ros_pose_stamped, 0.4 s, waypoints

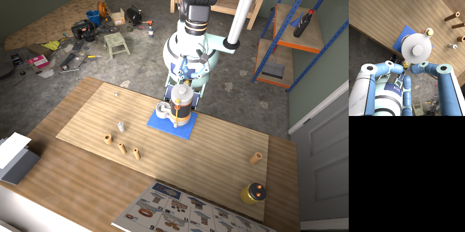R 342 104 1039, 13 1 -99, 9 -100 0, 19, tips 0 -18 132, 15 9 132, -15 9 133. Base. Camera 782 206 1438, -54 -17 -82, -36 93 4
pose: {position: {x: 0.3425, y: 0.1040, z: 1.0387}, orientation: {x: -0.997, y: -0.044, z: -0.066, w: 0.002}}
gripper: {position: 0.0192}
thumb: {thumb_x: 0.0000, thumb_y: -0.0177, thumb_z: 0.1325}
index: {index_x: 0.0150, index_y: 0.0087, index_z: 0.1324}
middle: {middle_x: -0.0154, middle_y: 0.0089, middle_z: 0.1326}
base: {forward: 0.0000, left: 0.0000, turn_left: 0.000}

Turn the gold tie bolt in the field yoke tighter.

pose: {position: {x: 0.3436, y: 0.1044, z: 1.0425}, orientation: {x: -0.997, y: -0.053, z: -0.064, w: 0.000}}
gripper: {position: 0.0190}
thumb: {thumb_x: 0.0000, thumb_y: -0.0176, thumb_z: 0.1325}
index: {index_x: 0.0153, index_y: 0.0083, index_z: 0.1324}
middle: {middle_x: -0.0153, middle_y: 0.0091, middle_z: 0.1325}
